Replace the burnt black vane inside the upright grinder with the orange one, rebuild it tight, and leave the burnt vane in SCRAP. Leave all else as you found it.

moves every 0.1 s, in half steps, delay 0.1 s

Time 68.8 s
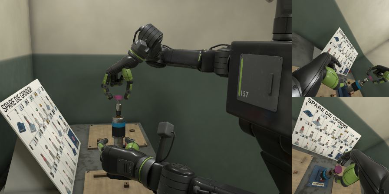C511 R475546472499600500400499508038t515520624i524573625m506573626r490540566l478539560e510517544 L480564410483500599599500517024t515481624i515426625m507457574r490460566l479461559e582571338

R502498499
Rt500504500i499495500m500494500
hold
Rt500504500i500495500m501494499
Rt500504500i500495500m501494499
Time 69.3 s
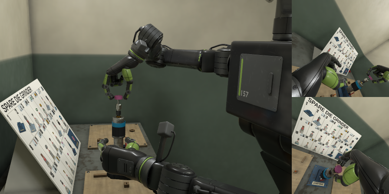C511 R475546472500600500400500507031t515523624i524569625m506569626r490540566l478539560e510517544 L480564410483500599599500517024t515481624i515426625m507457574r490460566l479461559e582571338

Ri500495500m500495500
Rt499503500i500495500m500496500
Rt499499500i500495500m499500500
Rt500502500i500499500m500499500
Rt501508498i499497499m500497499r500500498l501500499
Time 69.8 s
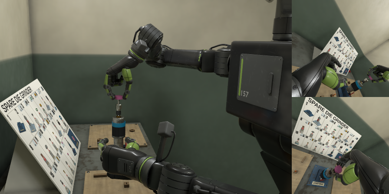C511 R475546472500600500400500507022t515525624i524563626m506563625r490540566l478539560e510517544 L480564410483500599599500517024t515481624i515426625m507457574r490460566l479461559e582571338

Rt502512497i499497498m500495498r500500497l501500497
Rt501509498m500496498
Rt501509498i499495498m500495498r500500497l501500497
Rr500500497
R502500499l501501498
